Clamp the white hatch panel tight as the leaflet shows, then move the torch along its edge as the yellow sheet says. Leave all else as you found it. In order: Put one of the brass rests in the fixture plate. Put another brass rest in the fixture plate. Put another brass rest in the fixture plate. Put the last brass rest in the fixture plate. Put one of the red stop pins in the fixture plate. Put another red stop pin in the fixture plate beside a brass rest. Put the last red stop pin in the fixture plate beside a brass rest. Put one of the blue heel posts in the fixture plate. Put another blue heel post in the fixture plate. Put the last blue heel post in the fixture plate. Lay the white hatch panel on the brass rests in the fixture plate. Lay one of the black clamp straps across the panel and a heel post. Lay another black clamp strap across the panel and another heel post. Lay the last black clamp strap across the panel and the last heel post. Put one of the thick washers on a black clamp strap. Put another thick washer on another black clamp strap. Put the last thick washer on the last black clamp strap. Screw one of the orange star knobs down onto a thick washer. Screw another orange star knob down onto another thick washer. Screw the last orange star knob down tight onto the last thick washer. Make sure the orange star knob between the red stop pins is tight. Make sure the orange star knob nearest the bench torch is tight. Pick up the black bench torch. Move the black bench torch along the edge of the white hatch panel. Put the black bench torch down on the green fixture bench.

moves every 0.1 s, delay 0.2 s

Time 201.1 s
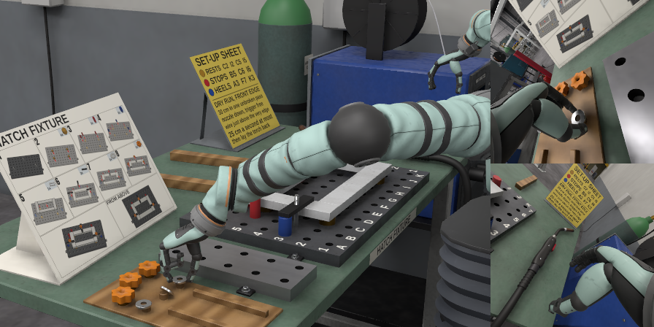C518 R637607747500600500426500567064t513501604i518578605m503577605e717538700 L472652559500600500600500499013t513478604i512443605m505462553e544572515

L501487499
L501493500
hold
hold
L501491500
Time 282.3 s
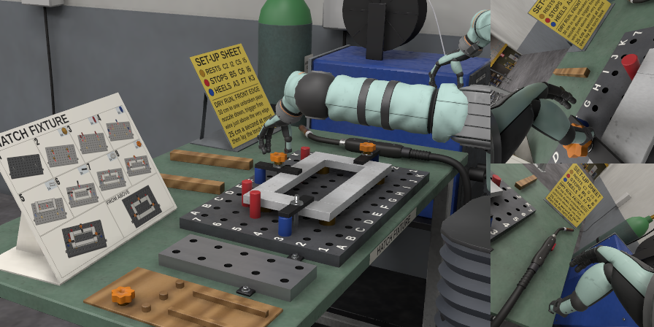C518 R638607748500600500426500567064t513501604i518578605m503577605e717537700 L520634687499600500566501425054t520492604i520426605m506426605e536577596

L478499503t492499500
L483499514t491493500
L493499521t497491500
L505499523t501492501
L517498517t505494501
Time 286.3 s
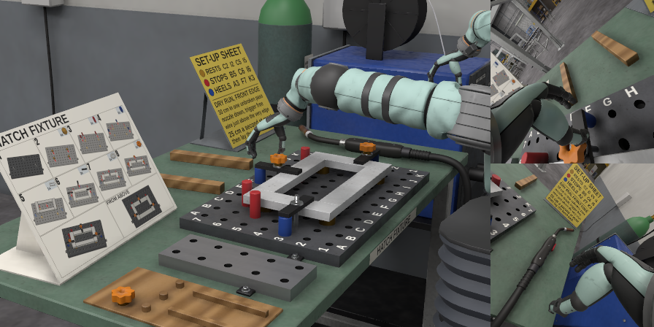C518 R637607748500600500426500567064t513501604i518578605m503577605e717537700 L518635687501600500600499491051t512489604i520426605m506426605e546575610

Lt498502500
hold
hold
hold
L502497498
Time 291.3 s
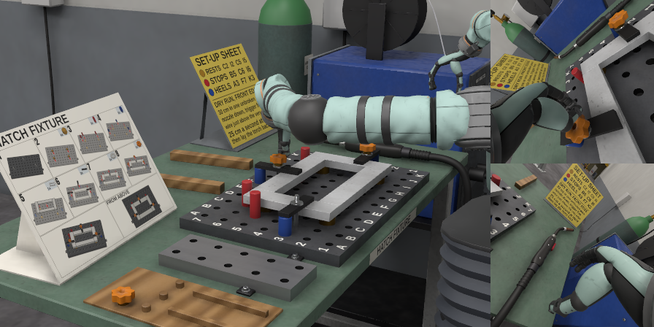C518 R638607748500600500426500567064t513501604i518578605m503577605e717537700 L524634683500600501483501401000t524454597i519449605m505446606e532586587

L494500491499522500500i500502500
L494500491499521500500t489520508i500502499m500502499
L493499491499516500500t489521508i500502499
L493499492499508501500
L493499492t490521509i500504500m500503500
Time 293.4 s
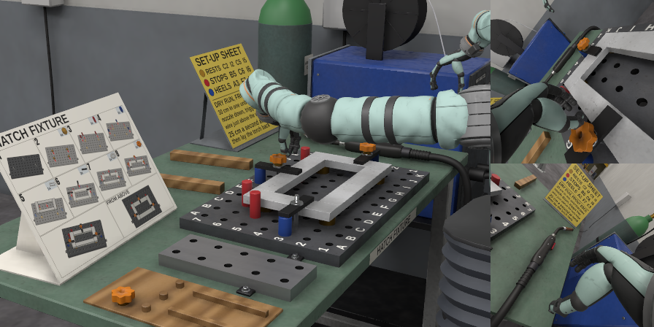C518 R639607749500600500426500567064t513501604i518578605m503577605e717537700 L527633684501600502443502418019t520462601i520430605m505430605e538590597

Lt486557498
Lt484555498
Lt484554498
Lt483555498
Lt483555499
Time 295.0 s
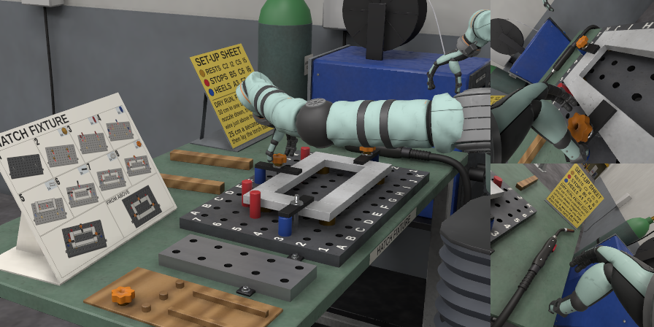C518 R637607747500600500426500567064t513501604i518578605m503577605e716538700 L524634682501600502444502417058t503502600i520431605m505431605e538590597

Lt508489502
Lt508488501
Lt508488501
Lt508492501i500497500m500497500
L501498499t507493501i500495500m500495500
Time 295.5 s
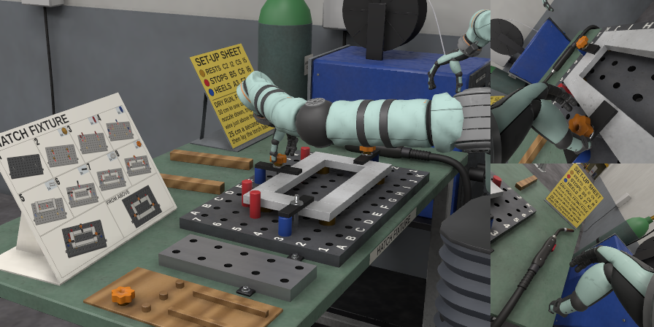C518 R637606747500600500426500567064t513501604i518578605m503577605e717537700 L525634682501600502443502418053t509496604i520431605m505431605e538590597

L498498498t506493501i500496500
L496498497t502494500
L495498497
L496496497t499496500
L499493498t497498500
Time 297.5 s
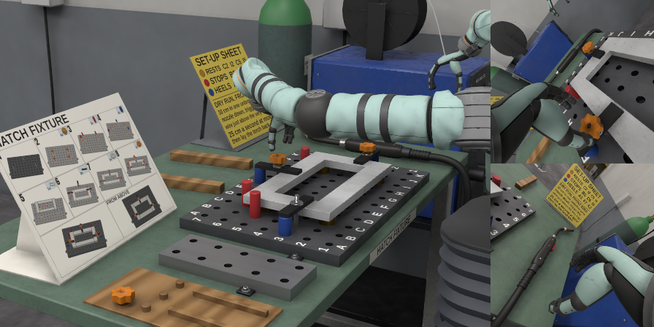C518 R637607748500600500426500567064t513501604i518578605m503577605e717537700 L523626682501600502443502418055t513494605i520427605m506426605e537586597

L493498484500491500500i500501500
L489498477500488499500t501490499i500506500m500506499
L486497472500485499500t500499500i500502500m500502500e486497467
L484497469500483500500t500494500i500505500m500504500e487495462
L484497468500482500500t500502500i500499500m500500501e490495461
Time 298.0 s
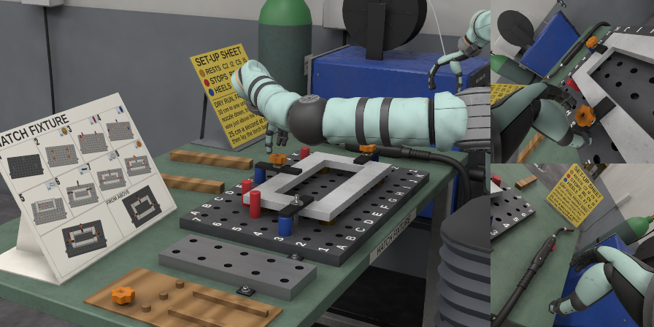C518 R637607748500600500426500567064t513501604i518578605m503577605e717537700 L519626675501600502456502410049t513491605i520430605m505429605e533587588

L484498467500482499500t500501500
L484498467500482499500m500499500
L483498467500482499500
L483497468500482500500
L483497468499482500500
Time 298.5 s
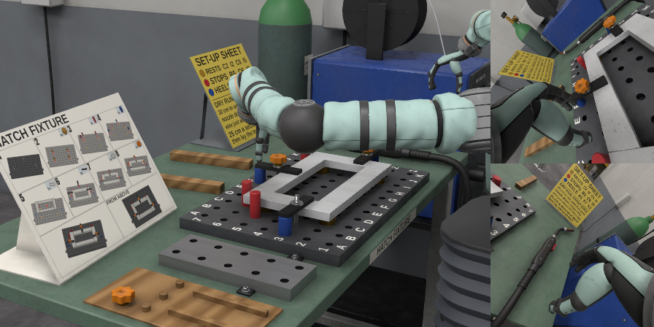C518 R637607748500600500426500567064t513501604i518578605m503577605e717537700 L510625657501600502490502401048t513491605i520430605m505430606e528584566

L484497468499482499500
L484497468500482499500
L484497467500482500500
L483498467500481500500
L483498468499481500500
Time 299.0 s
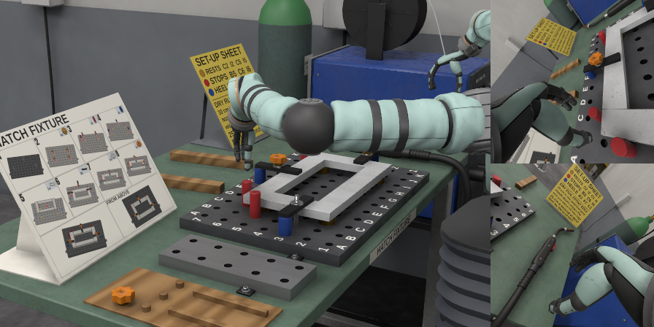C518 R637607748500600500426500567064t513501604i518578605m503577605e717537700 L500624640501600502525502403049t513491605i520430605m505430605e529579549

L484497468499482500500
L484497468500482500500e507487481
L484497468500482500500e507488483
L484497468499482500500
L484498468499481500500
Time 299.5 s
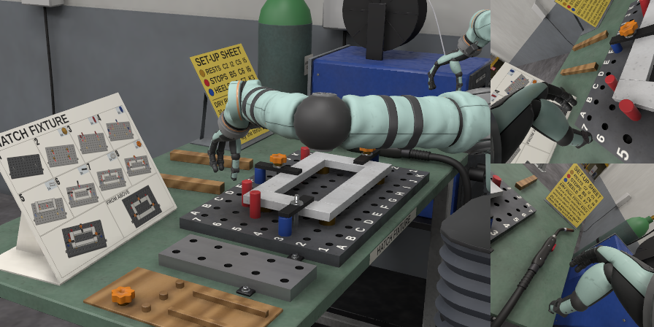C518 R637607748500600500426500567064t513501604i518578605m503577605e717537700 L490624622500600502557502418049t513491605i520430605m505430605e532573536

L483497468500481500500
L483497468500482500500
L484497468499482500500
L484497468499481500500
L484498469500481500500
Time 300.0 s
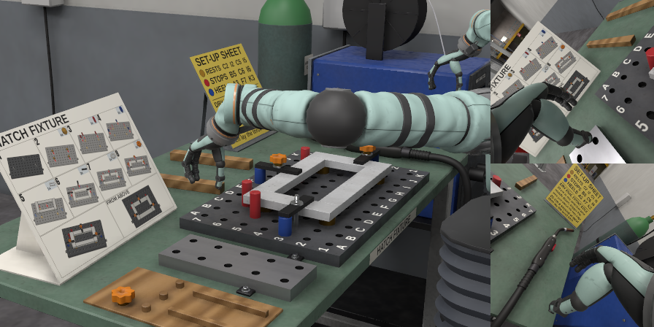C518 R637607748500600500426500567064t513501604i518578605m503577605e717537700 L481623605500600502582501443049t513491605i520430605m505430605e537569527

L484498468500482500500
L484497468499482500500
L483497468499481500500
L484497469500482500500
L484497469500482500500
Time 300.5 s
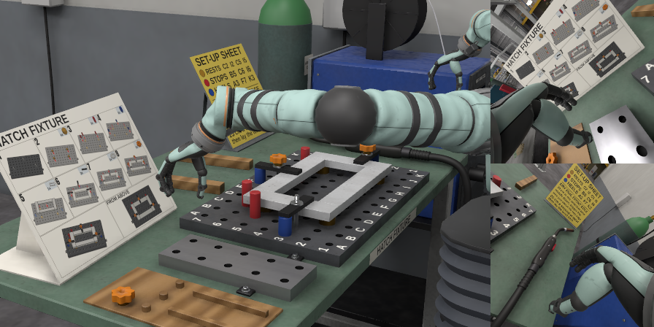C518 R637607747500600500426500567064t513501604i518578605m503577605e717537700 L472622587500600501597500476049t513491605i520430605m505430605e539567522

L484497469499482500500
L486498471499482500500
L487498474499483501500
L489498477499483501500
L491499480500483500500
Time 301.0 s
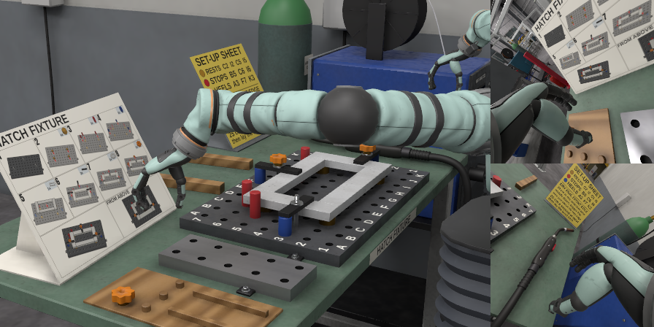C518 R637607747500600500426500567064t513501604i518578605m503577605e717537700 L463622571500600501599500510049t513491605i520430605m505430605e540567521

L492500483500482500500
L493500485499482500500
L493501487499482500500
L494502487499482500500
L493503484499485501500
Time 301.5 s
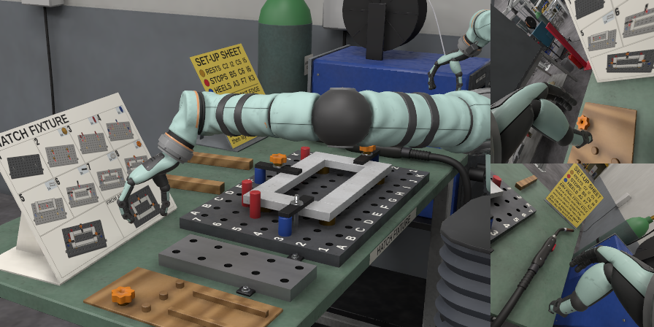C518 R637607747500600500426500567064t513501604i518578605m503577605e717537700 L457622560500600501590500543049t513491605i520430605m505430605e538568524

L490507480500490501500e495503507
L487517473500495500500
L485526470
L488534476
L493537485
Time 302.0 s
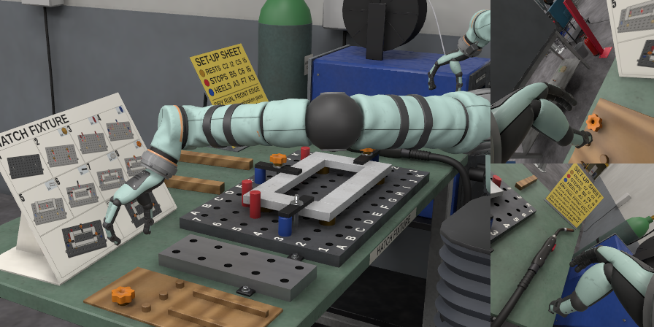C518 R637607747500600500426500567064t513501604i518578605m503577605e717537700 L451629549500600500580499560049t513491605i520430605m505430605e536571528

L497529493
L500518498
L502507499
L502501500
hold
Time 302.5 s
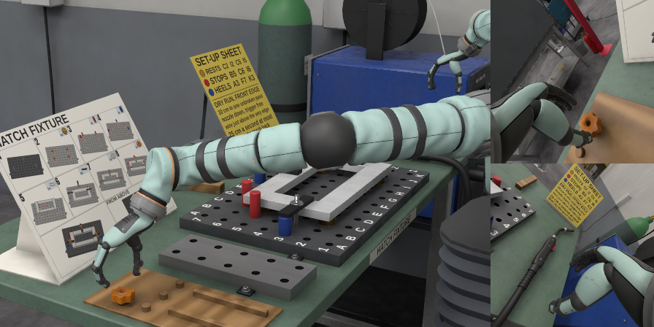C518 R637607747500600500426500567064t513501604i518578605m503577605e717537700 L448644543500600500580500560049t513491605i520430605m505430605e534579531

hold
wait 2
L501498501
hold
L502498501
hold
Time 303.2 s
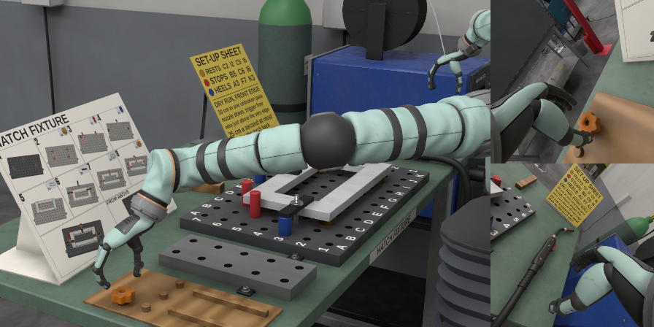C518 R637607747500600500426500567064t513501604i518578605m503577605e717537700 L448645544500600500580500560049t513491605i520430605m505430605e534580531

hold
hold
L501502499
L501506499
L501511499
L501514499
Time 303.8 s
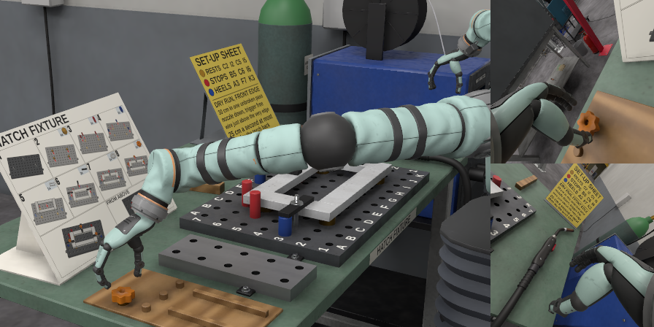C518 R637607747500600500426500567064t513501604i518578605m503577605e717537700 L448645544500600500580500560049t513491605i520430605m505430605e534580531

L501512499
L501508500
L501503500
hold
hold
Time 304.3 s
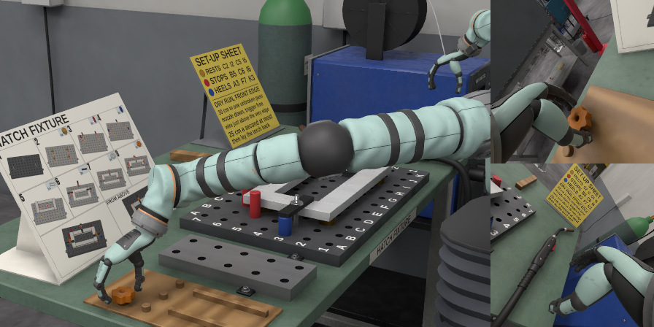C518 R637607747500600500426500567064t513501604i518578605m503577605e717537700 L448652544500600500580500560049t513491605i520430605m505430605e533584532

Lt500498500i500503500m500503500
Lt500492500i500509500m500509500
Lt500489500i500512500m500512500
Lt500498500i500501500m500501500
Lt501489498i500504499m500505498
Lt502478494i499509498m499509496
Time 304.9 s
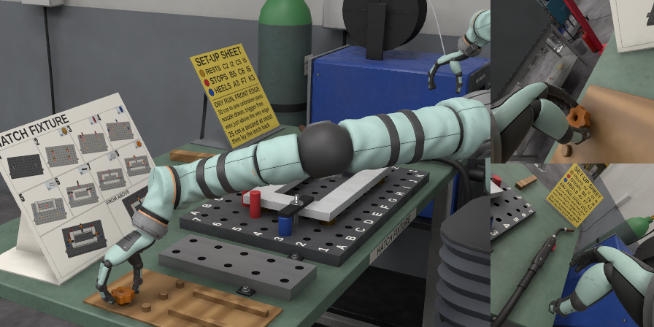C518 R637607747500600500426500567064t513501604i518578605m503577605e717537700 L448652544500600500580500560036t513486605i520437605m505437606e533584532

Lt502470491i499514497m499514495
Lt502473491
Lt502472490i498516496m500516495
hold
Lt502473491
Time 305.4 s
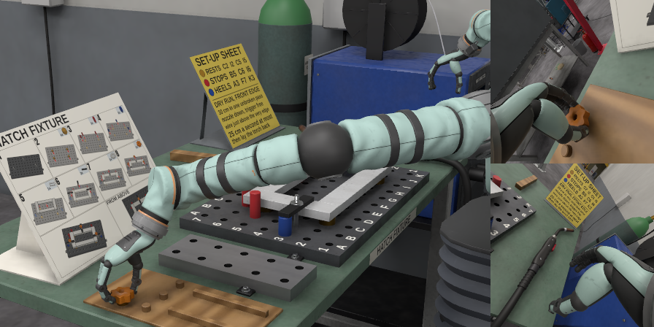C518 R637607747500600500426500567064t513501604i518578605m503577605e717537700 L448652544500600500580500560032t513482604i520438605m505437605e533584532

hold
hold
L502493500
L502485500
L502474501
L504465503
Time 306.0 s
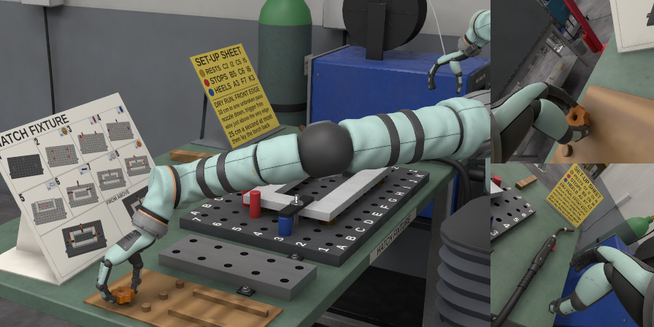C518 R637607747500600500426500567064t513501604i518578605m503577605e717537700 L448652544500600500580500560032t513482604i520439605m505438605e533583532

L510458507
L515455513e507475490
L522460519e506476490
L528468524500502499500
L531477528500508499500
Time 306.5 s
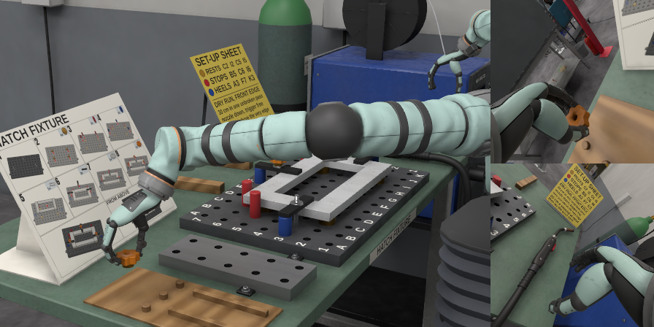C518 R637607747500600500426500567064t513501604i518578605m503577605e717537700 L451635546499600500580500560032t513482604i520439605m505438605e536573527

L533484530500513499500
L535490532500514499500
L538495533500512499500
L539498535501510499500
L539499536501510499500
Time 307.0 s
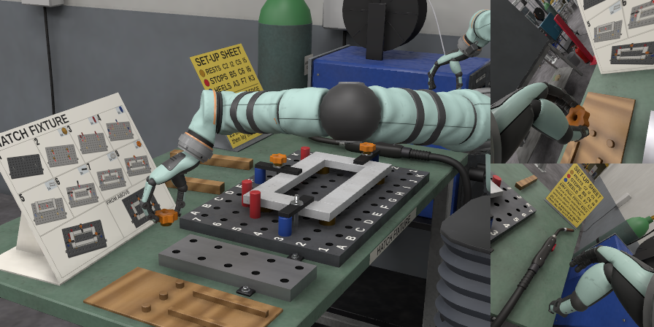C518 R637607747500600500426500567064t513501604i518578605m503577605e717537700 L468622563499600500589501546032t513482604i520439605m505438605e541565520

L539499535500510499500
L539499535500510499500
L539499536501509499500
L539499536500509499500
L539499535500510499500e490500518
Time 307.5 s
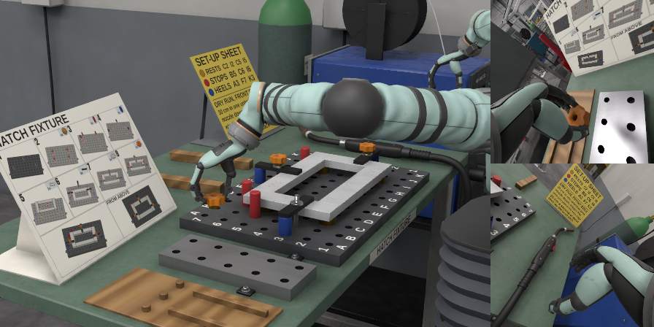C518 R637607748500600500426500567064t513501604i518578605m503577605e717537700 L487622580499600500595501531032t513482604i520439605m505438605e541564521

L539499535500510499500e489500520
L539500535500512499500e489501520
L537500534501514499500t501472490
L534501530501512499500
L532503527500509499500
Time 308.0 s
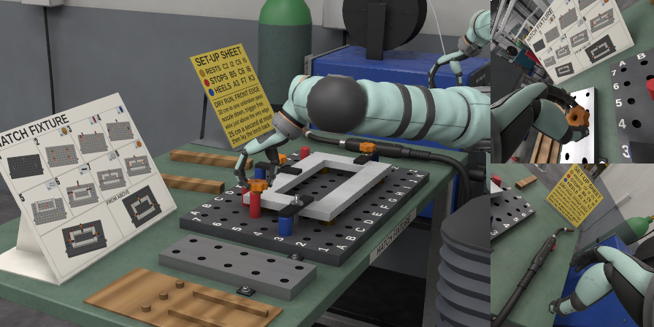C518 R637607748500600500426500567064t513501604i518578605m503577605e717537700 L510622602499600500600501510032t513482604i520439605m505438605e536564530

L530507526500506500500
L527509524
L518511515
L508510506
L503506500
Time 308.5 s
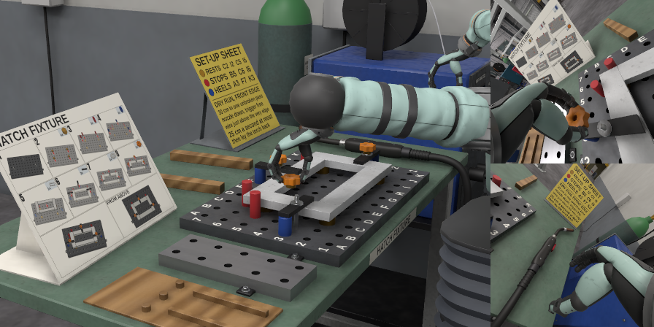C518 R637607748500600500426500567064t513501604i518578605m503577605e717537700 L527625617499600500600501495032t512483604i520439605m505438605e530567545

hold
hold
hold
hold
hold
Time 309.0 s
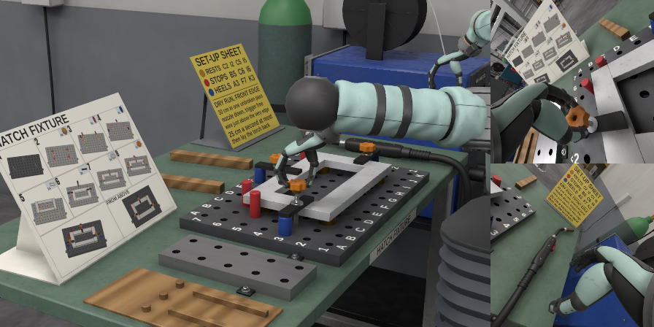C518 R637607747500600500426500567064t513501604i518578605m503577605e717537700 L529628619500600500600500495032t512483604i520439605m505438605e530569548

L500499499
L499499498t504471491m500515496
hold
hold
hold
L502499500
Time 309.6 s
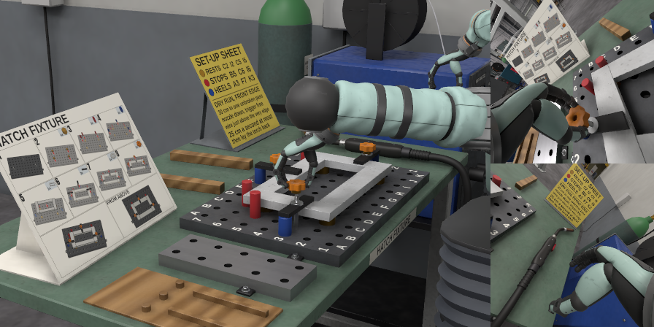C518 R637607748500600500426500567064t513501604i518578605m503577605e717537700 L528629619500600500600500495032t512483604i520439605m505438605e530569548

L502500500
L502501500
L501503499t503472491i498514497m499514495
L501504499
L500505499
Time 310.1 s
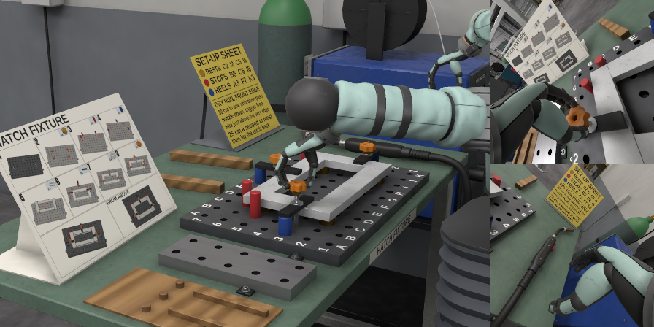C518 R637607748500600500426500567064t513501604i518578605m503577605e717537700 L529629619500600500600500495032t512483604i520439605m506438605e529569548

L500506499
L501505499500501500500
L501502499500507500500t503473491
L501500499500513500500
L501499499500517500500
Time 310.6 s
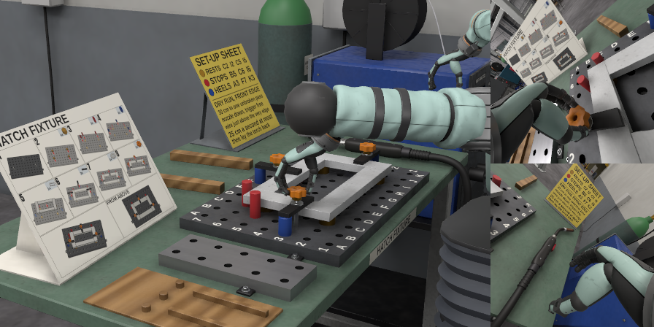C518 R637607748500600500426500567064t513501604i518578605m503577605e717537700 L529633619500600500600500494032t512483604i519439605m505438605e529572549

L501499499500519500500
L501500499500519500500t502472490i499515496
L501499499501518499500
L501499499501511499500
L501499499500504500500
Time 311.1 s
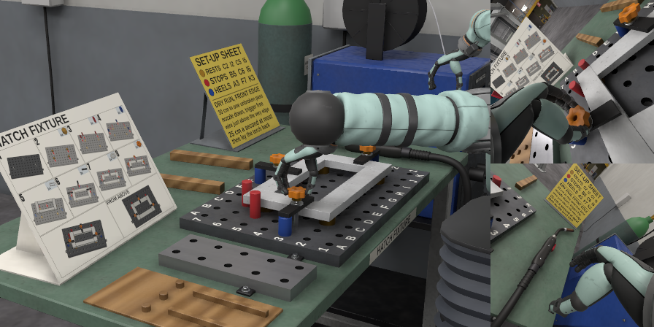C518 R637607748500600500426500567064t513501604i518578605m503577605e717537700 L529633619500600500593500464032t513483604i519439605m505438605e531573540

hold
hold
L498501500t500485497i499508499m500507498
L495502501t501500500i500500501m500501500
L494502501t501500500i500498500m500498500
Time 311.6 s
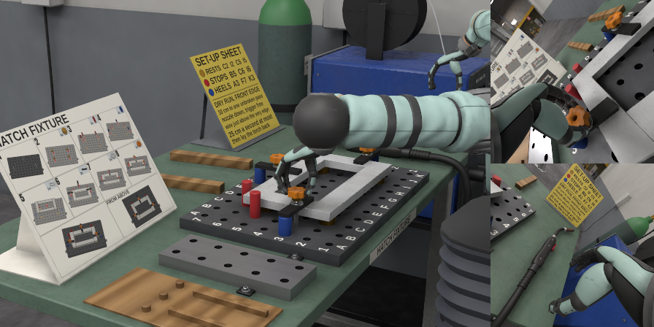C518 R637607748500600500426500567064t513501604i518578605m503577605e717537700 L529633619500600500589500455031t513483604i520439605m505438605e532573537

L493502500t500499500i500497500m500497501
L485501496t500498499i500496499m500496500
L477500493t499497499i500496500m500496500
L474499498t498498500i500491500m500492500
L474499507t499498500i500489500m500489500
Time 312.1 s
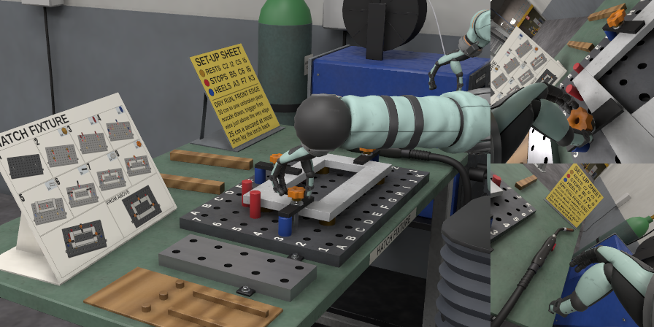C518 R638607748500600500426500567064t513501604i518578605m503577605e717538701 L526634619501600500589499455045t515494605i520437605m505437605e532574536

L482499518t504499501m500492500
L494499524t506498501
L508498522t508498501
L520498515t509501501
L525498503t509505500
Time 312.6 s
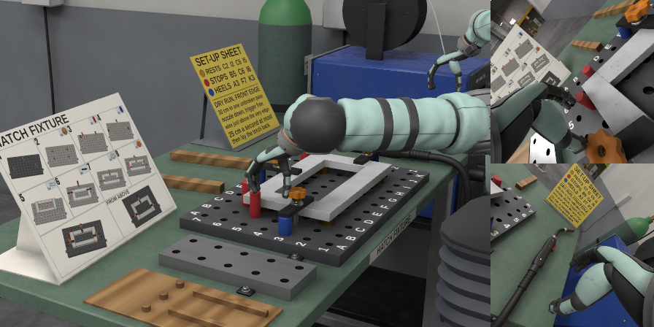C518 R637607747500600500426500567064t513501604i518578605m503577605e716538700 L515634624501600500589499454056t507494604i520426605m505426605e531575540

L524499491t506509500
L515499481t501510499
L504499476t497508499
L491499479t495506499
L482500485
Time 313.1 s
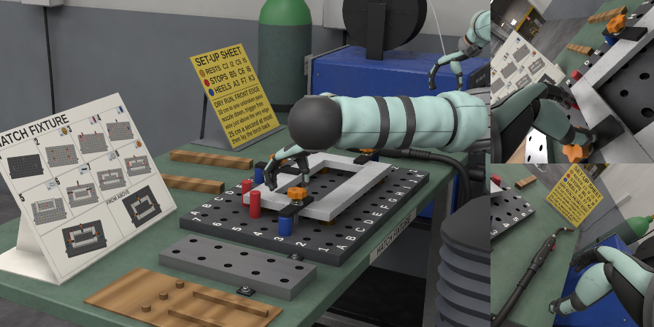C518 R638607748500600500426500567064t513501604i518578605m503577605e717537700 L525634625500600500589500455057t520495605i520425605m505426605e531575541

L478499495t492498500
L477499506t491492500
L483499517t496489501
L494499524t502490501m501500500e493502522
L508499522t506493501
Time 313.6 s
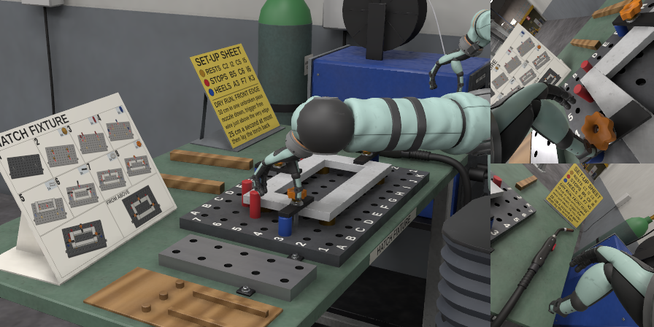C518 R638606747500600500426500567064t513501604i518578605m503577605e717538701 L519634618500600500589500455068t511506603i520425605m505426605e532575535

L520498515t510496501
L525498503t510502501
L524499491t509508501
L516500481t504513500
L505501476t499513500
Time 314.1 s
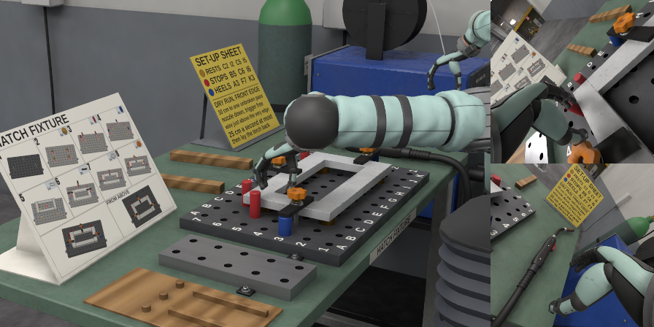C518 R637607748500600500426500567064t513501604i518578605m503577605e717537700 L521634628500600500589500454046t513484604i520425605m506426605e530575544

L492500477t495512499
L481500483t491507500
L477500495t490500500
L476499507t491494500
L483499517t496490500
